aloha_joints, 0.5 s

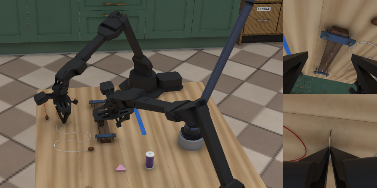R joints 28 28 91 -1 59 25, 465 -254 812, 2 0 -100, -6 100 0, 1. L joints 60 33 72 22 49 -35, 308 -72 898, -2 -54 -84, 99 9 -8, 66. Camera 670 1392 1888, -27 -83 -49, -96 29 5
[1.042, 0.570, 1.264, 0.392, 0.856, -0.602, 1.00, 0.494, 0.493, 1.594, -0.011, 1.035, 0.443, 0.02]

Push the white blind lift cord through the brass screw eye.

[1.042, 0.570, 1.265, 0.392, 0.856, -0.602, 1.00, 0.525, 0.414, 1.619, -0.011, 1.096, 0.545, 0.00]
